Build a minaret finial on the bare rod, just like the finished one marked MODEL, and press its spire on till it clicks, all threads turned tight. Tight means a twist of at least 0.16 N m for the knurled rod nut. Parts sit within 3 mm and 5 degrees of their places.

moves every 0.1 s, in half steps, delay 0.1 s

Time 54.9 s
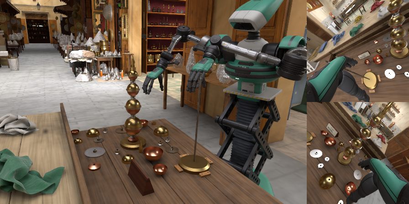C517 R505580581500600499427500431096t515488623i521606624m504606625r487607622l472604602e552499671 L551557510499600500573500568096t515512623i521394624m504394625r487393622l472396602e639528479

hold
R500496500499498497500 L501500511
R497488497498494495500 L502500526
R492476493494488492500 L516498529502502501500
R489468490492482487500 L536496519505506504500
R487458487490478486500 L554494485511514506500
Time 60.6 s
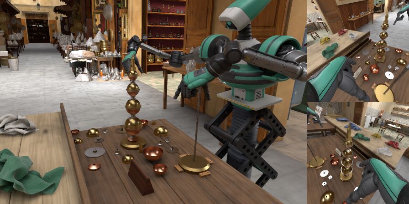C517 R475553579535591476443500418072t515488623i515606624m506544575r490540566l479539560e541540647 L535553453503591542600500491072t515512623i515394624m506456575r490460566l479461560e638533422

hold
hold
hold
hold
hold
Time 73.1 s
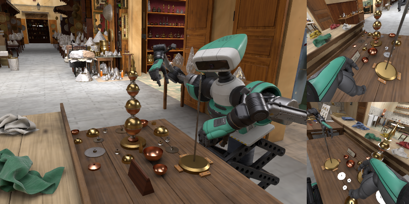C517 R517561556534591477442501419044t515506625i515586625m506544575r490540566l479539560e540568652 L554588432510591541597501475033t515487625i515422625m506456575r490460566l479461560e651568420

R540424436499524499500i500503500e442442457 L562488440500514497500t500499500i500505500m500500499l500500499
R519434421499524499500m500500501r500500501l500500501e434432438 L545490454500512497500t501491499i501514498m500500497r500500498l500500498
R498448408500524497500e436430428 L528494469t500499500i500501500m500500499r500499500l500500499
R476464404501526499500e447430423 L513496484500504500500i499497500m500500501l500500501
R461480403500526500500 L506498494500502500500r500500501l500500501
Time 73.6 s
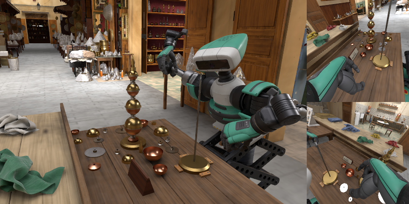C517 R522543536528591470425501434042t515508625i515586625m506544574r490540566l479539560e525551639 L567586419514591539594500466021t516479624i516430625m506456573r490460566l479461559e654568422

R451490404499526501500
R444498406500526500500
R440500407500526500500
R438502409499526501500e481462422
R438504409499526501500e488462421
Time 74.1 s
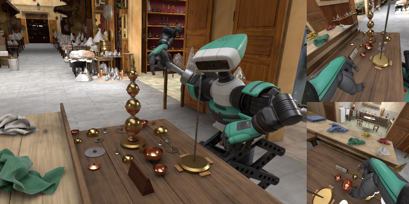C517 R509541510520592465411502454042t515508625i515586625m506544574r490540566l479539560e515537617 L567586419514591539594500465025t515481625i515426625m506456574r490460566l478461560e654569422

R441502409499526501500
R440504407500526500500
R437504407501528501500
R438504409500528503500e506480400
R438506409499526501500e513484398
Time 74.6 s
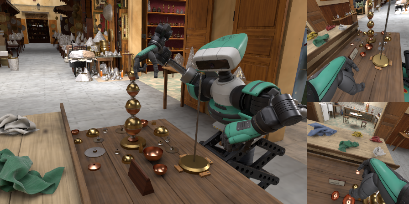C517 R491541482510592462402502478042t515508625i515586625m506544574r490540566l479539560e513528587 L567586419514591539594500465025t515481625i515426625m506456574r490460566l478461560e654568422

R436514414499526501500
R431528421500526503500
R429550436501526501500
R430568451500526500500
R436586477499528501500e495530456
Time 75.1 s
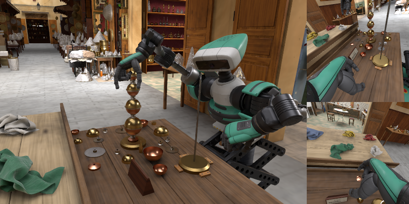C517 R476549464503592461400502499042t515508625i515586625m506544574r490540566l479539560e516530565 L567586419514591539594500465025t515481625i515426625m506456574r490460566l478461560e654568422

R443596498500528503500e489530480
R452600515501526501500e482532496
R459602522501526501500e480532503
R462602524501526501500e482532502
R463602526500526500500e482536502
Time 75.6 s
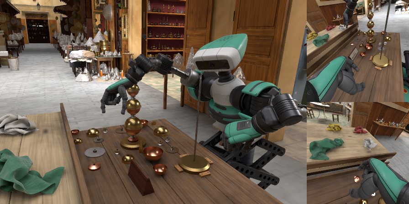C517 R462574465492592462403501523042t515508625i515586625m506544574r490540566l479539560e513538560 L567586419514591539594500465025t515481625i515426625m506456574r490460566l478461560e654568422

R463602526500526500500e486536494
R463602526501526501500
R465600524501524501500
R465600524501526499500
R465600524501526499500e497550477
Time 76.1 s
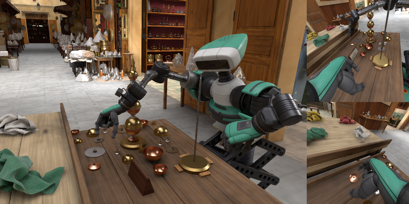C517 R452602471483592465411501545042t515508625i515586625m506544574r490540566l479539560e509549558 L567586419514591539594500465025t515481625i515426625m506456574r490460566l478461560e654568422

R466600523501526501500e503550475
R466596523501524501500e504556470
R469588520501522501500e508558469
R476568516501518501500
R486544511500512500500
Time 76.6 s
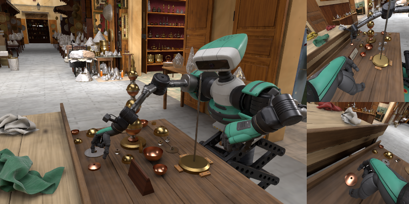C517 R442627477476593471423500564042t515508625i515586625m506544574r490540566l479539560e510564551 L567586419514591539594500465025t515481625i515426625m506456574r490460566l478461560e654568422

R493520507500506500500
hold
hold
hold
R497510497
R494520494
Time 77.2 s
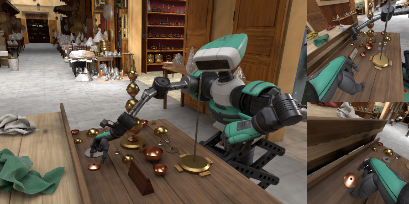C517 R441631478475593472425500567042t515508625i515586625m506544574r490540566l479539560e511568549 L567586419514591539594500465025t515481625i515426625m506456574r490460566l478461560e654568422

R491532492
R489536489e521548473
R491534489e524548473
R494528494
R497516497500500503500
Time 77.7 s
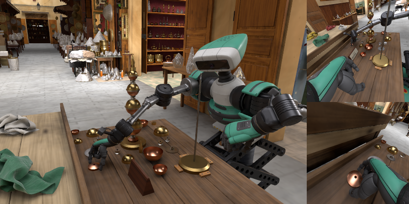C517 R438639476475593472425501566042t515508625i515586625m506544574r490540566l479539560e515578543 L567586419514591539594500465025t515481625i515426625m506456574r490460566l478461560e654568422

R499516499500500500500
hold
Ri499500500
hold
R500512500t500501500 L497500500
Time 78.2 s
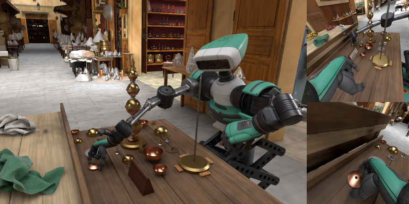C517 R438639475475592472425500567043t515507624i515586625m506544574r490540566l479539560e517579541 L567585419514591539594500465025t515481625i515426625m506456574r490460566l478461560e654568422

R501510499
hold
Ri500501500
R500510500
hold
Rt500503500i500497500
Rt500508500i500491500
Rt500512500i500488500
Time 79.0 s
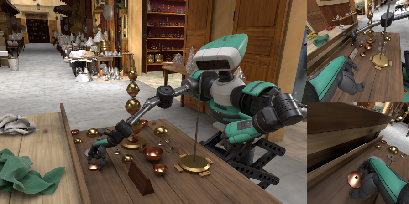C517 R438639475475593472425500566043t515507624i515586625m506544574r490540566l479539560e516579541 L567585419514591539594500465025t515481625i515426625m506456574r490460566l478461560e654568422

Ri500488500
Rt500511500i500490500e503512500
Rt499499500i500498500
Rt500503499i501494499m500500499r500500499l500500499
Rt500508499i501490499m500500497r500500497l501500497
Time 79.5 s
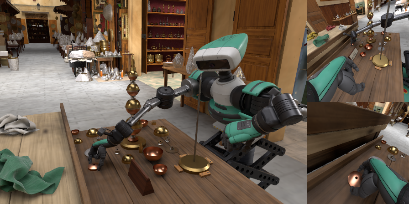C517 R438639475474592472425500567033t516513624i515579625m506544574r490540566l479539560e516580542 L567585419514591539594500465025t515481625i515426625m506456574r490460566l478461560e654568422

hold
Rt499511499i500489499m500500497r500500497l501501497
Rm500500497r500500497l501500497
hold
R501508499i501488499m500500497r500500497l500500498
R503498500
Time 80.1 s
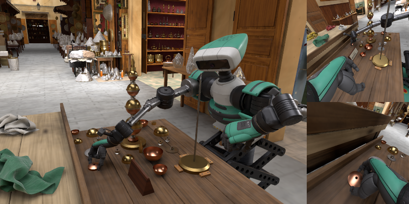C517 R438639475474592472425499567032t516514624i515578625m506544569r491540561l480539555e516580541 L567585419514591539594500465025t515481625i515426625m506456574r490460566l478461560e654568422

R503484500m500500497r499500497l500500498
R504464499
R511446497m500500497r500501498l500501498e482482521
R521440496500492500500e473486536
R530440493500484500500e469482546
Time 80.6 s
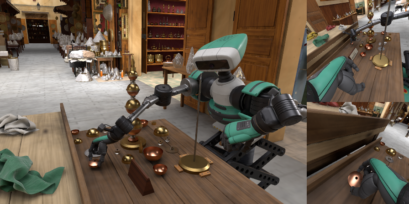C517 R440631475475593472425500566032t515514624i515578626m506544565r490540557l479540552e512576547 L567585419514591539594500465025t515481625i515426625m506456574r490460566l478461560e654568422

R539442488500478500500t502511499m500501498r499501499l500501499e469472548
R547446487500474500500
R551448485500470500500
R552446484499468499500t501511499r500502499
R554446485500468497500
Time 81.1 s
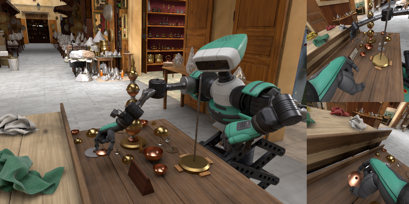C517 R451616471481592467412499547032t516514624i515578626m506545562r490541556l478542551e505569559 L567586419514591539594500465025t515481625i515426625m506456574r490460566l478461560e654568422

R554446488501468499500
R554448491500468500500
R552448492500468500500e493470535
R551446497499468499500
R552444501500468497500
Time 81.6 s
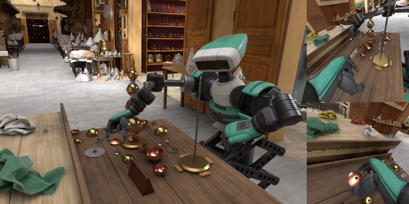C517 R465604469491593464403499522032t516514624i515577626m506545562r490543556l478542551e503563566 L567586419514591539594500465025t515481625i515426625m506456574r490460566l478461560e654568422

R552448504501468499500
R552446504500466500500
R552446507500468500500
R551444508500468500500e499478530
R551444511499468499500e499480530
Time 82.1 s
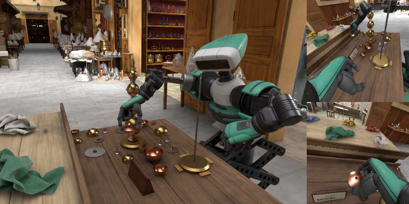C517 R481588470503593463401499490032t516514624i515577626m506545562r490543556l478542551e502557576 L567586419514591539594500465025t515481625i515426625m506456574r490460566l478461560e654568422

R551446511500468497500e500482525
R551446514501468499500
R551444514500468500500
R551444514500468500500
R551446514500468500500
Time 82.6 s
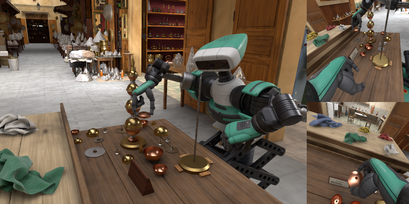C517 R494575473513593465407499464032t516514624i515577626m506545562r490543556l478542551e502553582 L567586419514591539594500465025t515481625i515426625m506456574r490460566l478461560e654568422

R551446514499468499500 L500500500
R551446514499468499500
R551444514501468499500e504484507
R551446514501468499500e506480500
R552444512500468500500e504486499
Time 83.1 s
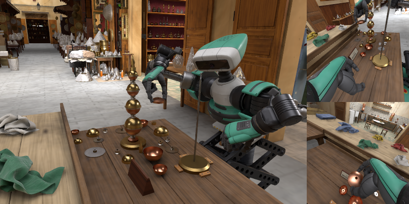C517 R508561477522593471421499438032t516514624i515577626m506545562r490543556l478542551e503550584 L567586419514591539594500465025t515481625i515426625m506456574r490460566l478461560e654568422

R551446514500468500500e504486496
R551444514499468499500
R551446514499468499500
R551446514500468500500
R550446512500468500500
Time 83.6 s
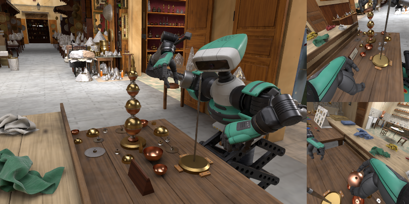C517 R522546481530593478443499418032t516514624i515577626m506545562r490543556l478542551e504546583 L567586419514591539594500465025t515481625i515426625m506456574r490460566l478461560e654568422

R548450511500470500500
R545454511501474499500
R538460510501476499500
R533466507500480500500
R524476507500486500500
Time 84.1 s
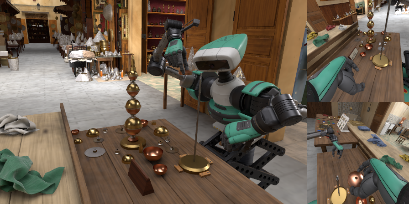C517 R534534484534593488466500406032t516514624i515577626m506545562r490543556l478542551e506542577 L567586419514591539594500465025t515481625i515426625m506456574r490460566l478461560e654568422

R517482505499490499500
R509490503
hold
hold
hold
Re497512483
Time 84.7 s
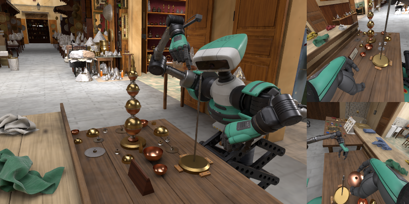C517 R538530485536593490474500403032t516514624i515577626m506545562r490543556l478542551e507541575 L567586419514591539594500465025t515481625i515426625m506456574r490460566l478461560e654568422

Re497534460
Re497544446
R500500500501500501500e498560428 Le499500499
Re502580404
R497504497e509562425
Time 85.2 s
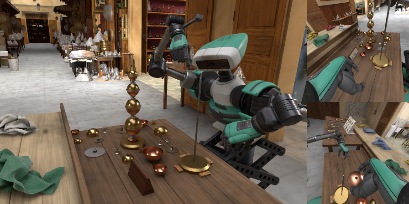C517 R539529485535593490474499403032t516514624i515577626m506545562r490543556l478542551e506547568 L567585419514591539594500465025t515481625i515426625m506456574r490460566l478461560e654568422

Re510526462
R503498503
hold
hold
R501500499
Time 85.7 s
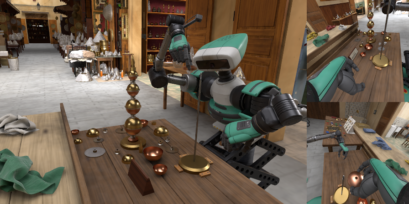C517 R538530485535593490474500404032t516514624i515577626m506545562r490543556l478542551e508555558 L567586419514591539594500465025t515481625i515426625m506456574r490460566l478461560e654568422

R514498497e500492503
R528494494501498499500e501482507
R540494491e504470507
R545494488e506468508
R538502490e503480508
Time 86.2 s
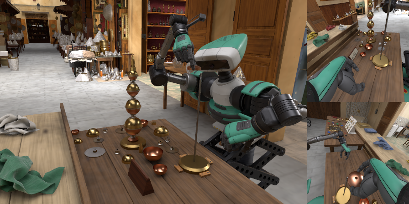C517 R543529484536593491475501403032t516514624i515577626m506545562r490543556l478542551e508552559 L567586419514591539594500465025t515481625i515426625m506456574r490460566l478461560e654568422

R527508493e500488508
R514516497e496500510
R503520500e492506517
R500522500499500499500e490506521
R501528501e490512516
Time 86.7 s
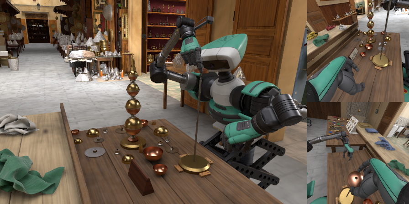C517 R549533482536593491475501403032t516514624i515577626m506545562r490543556l478542551e507549563 L567586419514591539594500465025t515481625i515426625m506456574r490460566l478461560e654568422

R501542501e487524516
R500556500
R499574501
R500588500
R500596500
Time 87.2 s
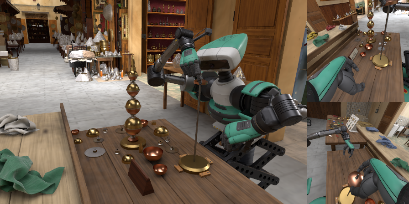C517 R549546482536593491475500403032t515514624i515577626m506545562r490543556l478542551e504557566 L567586419514591539594500465025t515481625i515426625m506456574r490460566l478461560e654568422

R500600500
R500600500
R500600500
R500600500
R500602500e499554533
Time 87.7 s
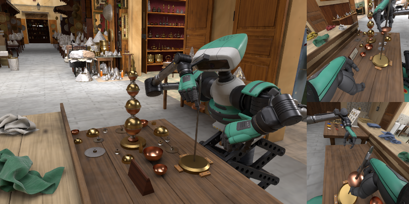C517 R549573482536593491475500403032t515514624i515577626m506545562r490543556l478542551e501574573 L567586419514591539594500465025t515481625i515426625m506456574r490460566l478461560e654568422

R500602500e503550534
R500600500
R500598500
R500602500
R500602500
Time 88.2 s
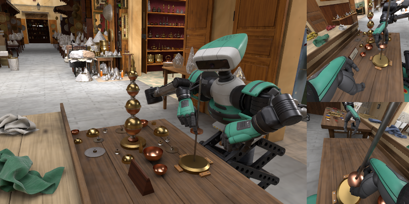C517 R549603482537593491475500403032t516513624i515577626m506545562r490543556l478542551e503592583 L567586419514591539594500465025t515481625i515426625m506456574r490460566l478461560e654568422

R500598500
R500590500e513536524
R500578500
R500560500
R500544500
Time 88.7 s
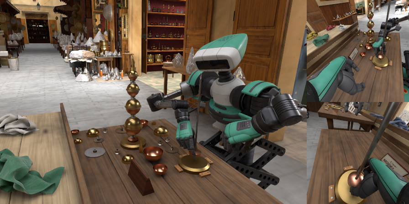C517 R549625481537593491475500403033t516513624i515577626m506545562r490543556l478542551e506601587 L567586419514591539594500465025t515481625i515426625m506456574r490460566l478461560e654568422

R500530500
R500522500
R500512500
hold
hold
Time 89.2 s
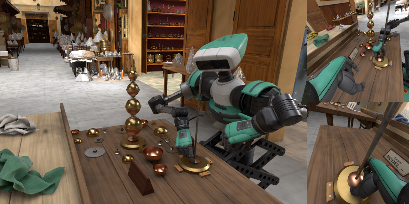C517 R549633481537593491475500403033t516513624i515577626m506545562r490543556l478542551e508604589 L567586419514591539594500465025t515481625i515426625m506456574r490460566l478461560e654568422

R500498500t501508500i500493499 L487504510
R500496500t500503500i500497500 L469512523
Rt500499500i500501500 L449520540
R497498500t500499500 L435526552500498500500
R483494503t500498500i500502500 L424530557
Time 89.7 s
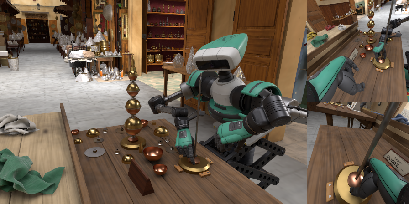C517 R549633481537593491475500403034t516512625i515578626m506545562r490543556l478542551e508604589 L561588423514591539594500465025t515481625i515426625m506456574r490460566l478461560e651568421

R468486510t500498500i500503500 L420532562500498500500
R454478519t500495500i500507500m500499502r500499501l500499501 L417532564500498500500
R447470529t499490500i500511500m500499506r500499502 L417532564499496501500
R447458546499502499500t499486500i500515500r500498506l500499504 L417532564
R454446561499504499500t500484499i500516499m500500506r500499504e496462569 L417532564e431504488
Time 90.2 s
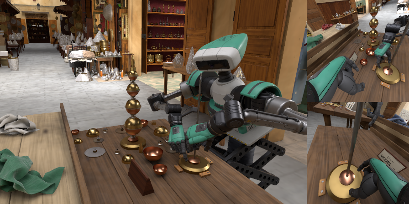C517 R540629485537593491475500403043t515506625i515585626m506544565r490542557l478541551e507601595 L540597440515591539594499467025t515481625i515426625m506456574r490460566l478461560e637569415

R461438571500504497500t500486498i500515498m500500506l501499506 L417532564501496501500e425502491
R464434577r500498503 L419530563e424504495
R464434580500502497500t500497499m500500503r500498503l501499504 L419532563
R463434578500504497500r500499503l500500502 L417532562499496501500
R464434577500504497500m500500501r500500502l500500501 L417534564
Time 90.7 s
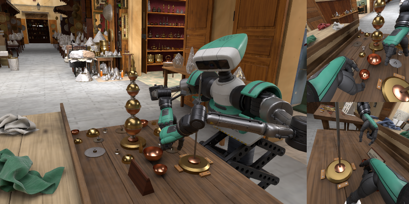C517 R529613504538592488472499404072t515488623i515605624m506544573r490539563l479539558e508590615 L518605457514591540595500468025t515481625i515426625m506456574r490460566l478461560e616571413

R465434578500504497500 L417532564
R465434578r500501501 L417532562e414506522
R464434577500502497500r500501501 L417532562500496503500e415504529
R464436574500504497500 L417532562e414508536
R467440568 L417532564
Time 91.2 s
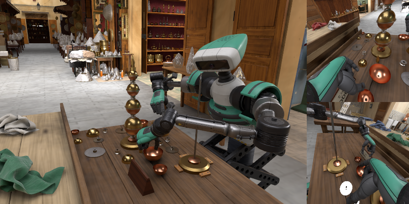C517 R518594526539591486468499405072t515488623i515605624m506544574r490540565l478539559e520578637 L494615475513591540595500470025t515481625i515426625m506456574r490460566l478461560e588574421

R476456553500502497500 L417534564499496501500
R482470536 L417532562
R492484517 L416532560
R497494506 L417532562499496501500e424512574
L421532560e431510578
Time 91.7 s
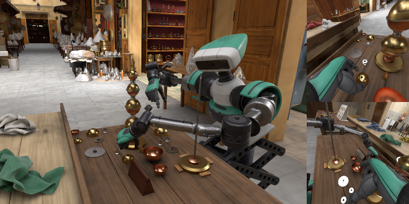C517 R513585536539591485466499406072t515488623i515605624m506544574r490540566l479539559e524574641 L472624493513590541596499471025t515481625i515426625m506456574r490460566l478461560e566579438

L427528554e441510583
L445522542
L462512527
L480506512
L493500504500498503500
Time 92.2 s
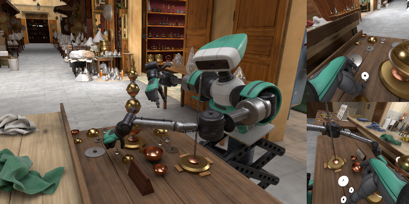C517 R513585537540591485466500406072t515488623i515605624m506544574r490540566l479539559e524574641 L457630504512591540596499472025t515481625i515426625m506456574r490460566l478461560e555581453

hold
hold
hold
hold
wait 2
L500508503
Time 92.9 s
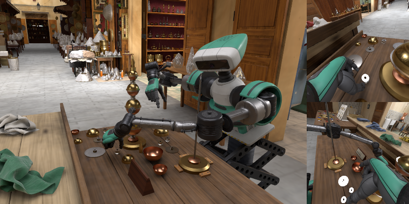C517 R513585536540591485466500406072t515488623i515605624m506544574r490540566l479539559e524574641 L456630504511591541596500473025t515481625i515426625m506456574r490460566l478461560e555581454

L503520508
L506532514
L506536517
L504532516
L503524511
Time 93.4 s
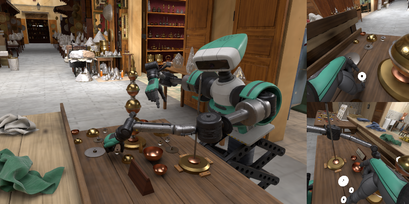C517 R513585536540591485466500406072t515488623i515605624m506544574r490540566l479539559e524574641 L457637507511591541596500473025t515481625i515426625m506456574r490460566l478461560e555584455

L503512506
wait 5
Lt499500499
Lt499497499
L500500500t499491500i500506500
Lt500489500i500511500
